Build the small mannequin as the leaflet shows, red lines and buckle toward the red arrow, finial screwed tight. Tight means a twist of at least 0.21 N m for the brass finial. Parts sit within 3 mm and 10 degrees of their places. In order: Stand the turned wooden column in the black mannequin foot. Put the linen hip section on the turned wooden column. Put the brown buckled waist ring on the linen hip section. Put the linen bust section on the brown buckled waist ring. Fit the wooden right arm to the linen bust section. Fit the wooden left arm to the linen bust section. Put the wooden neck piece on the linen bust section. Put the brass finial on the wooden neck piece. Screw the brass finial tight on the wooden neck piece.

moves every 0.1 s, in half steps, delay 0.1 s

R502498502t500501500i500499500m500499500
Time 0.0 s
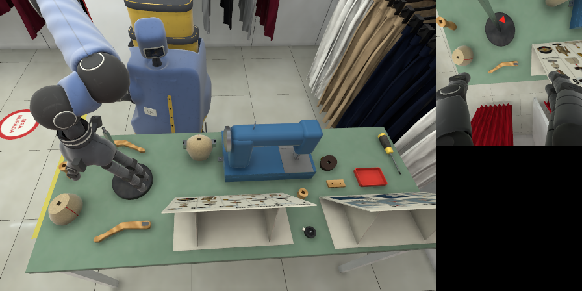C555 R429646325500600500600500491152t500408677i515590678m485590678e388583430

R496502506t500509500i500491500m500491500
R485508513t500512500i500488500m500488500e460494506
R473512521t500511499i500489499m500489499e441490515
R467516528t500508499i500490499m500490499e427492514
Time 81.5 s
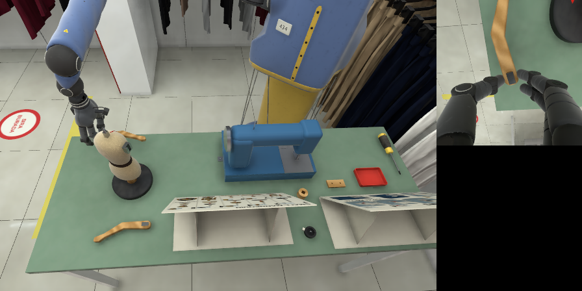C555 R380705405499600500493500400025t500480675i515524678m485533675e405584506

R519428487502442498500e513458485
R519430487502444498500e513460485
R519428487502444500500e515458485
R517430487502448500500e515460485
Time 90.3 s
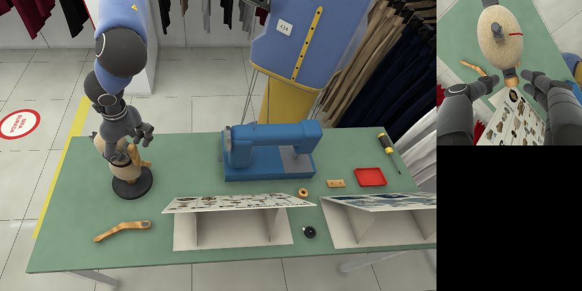C555 R436655354494599508561497579045t500469676i515532678m485541676e447538454

Rm500494501
Rt500501500i500498500m500499500
R504484500t500504500i500496500m500495500
R506468498m500495500
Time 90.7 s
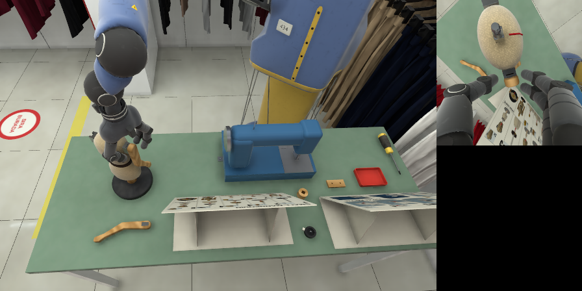C555 R436655354494599508561497579045t500466677i515533678m485534678e447538454

R515464489
R527476477500498500500t500502500i500498500m500499500
R538512462500494500500t500501500i500499500m500498500
R546554454500488500500t500499500
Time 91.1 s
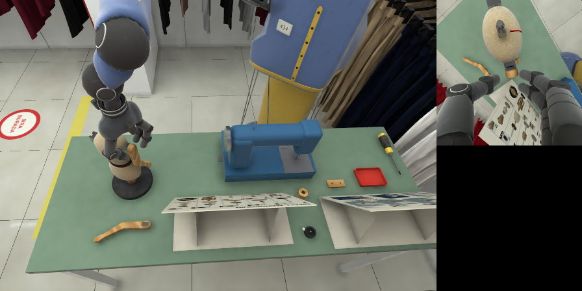C555 R438649351494600508560497580037t500470677i515529678m485530678e450535453

R547582449498484498500t500499500
R546588452496484496500
R540592452496482496500e491578452
R529592450494480496500e489584452
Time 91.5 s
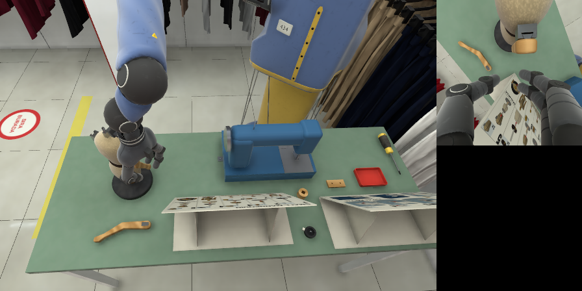C555 R448665340495600507552497586036t500470677i515528678m485529678e453545441

R515594447494478494500e493588452
R497590448496478494500e494600454
R479586449496480496500
R463578452496484498500
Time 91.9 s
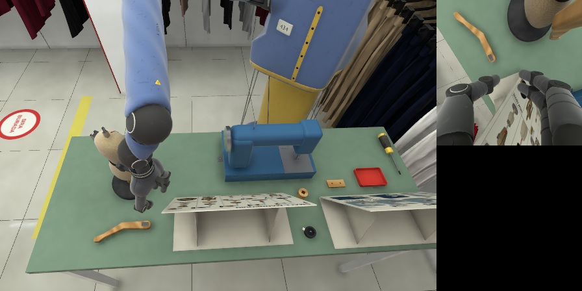C555 R451686329498600504537497593036t500470677i515528678m485529678e452564431

R462566460496486498500e500586470
R466558472496488498500e499582474
R473554481496492498500
R485546487496496500500
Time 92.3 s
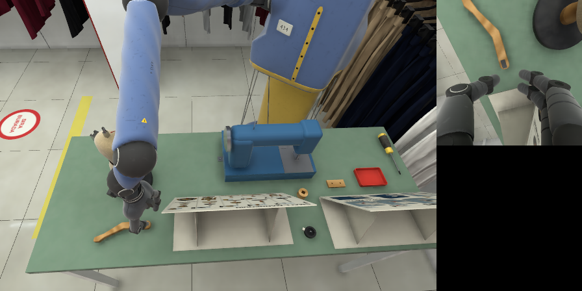C555 R443701320500600503527497596036t500470677i515528678m485529678e453580423

R494536494498498502500e499550490
R500526500e498546492
R500516502e500534494
hold
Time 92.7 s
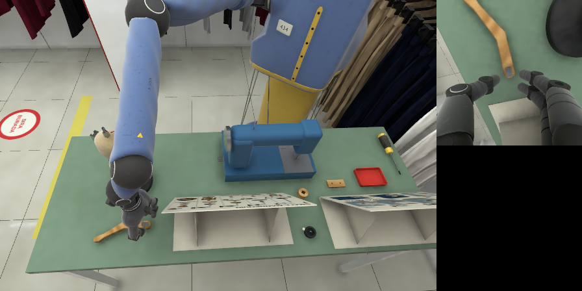C555 R440712318501600502524498597036t500470677i515528678m485529678e453589422

R504498502
hold
hold
hold
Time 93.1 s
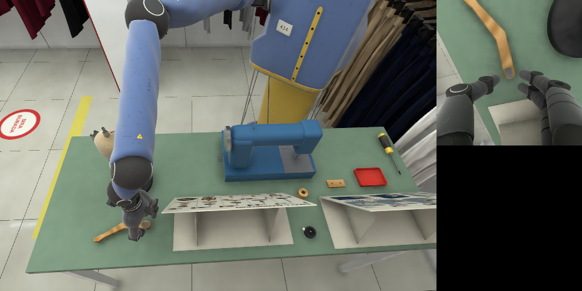C555 R440712318500600501524499597036t500470677i515528678m485529678e452590422

R502498502
R502502502
R502506502
R504510500498500500500
R504508500
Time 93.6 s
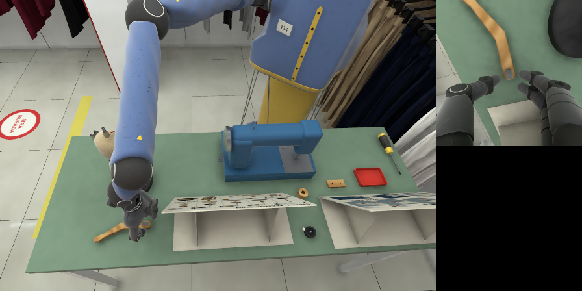C555 R440714318500600501524499597036t500470677i515528678m485529678e452591422

R502508502
R502506502
R502508500
R502508500
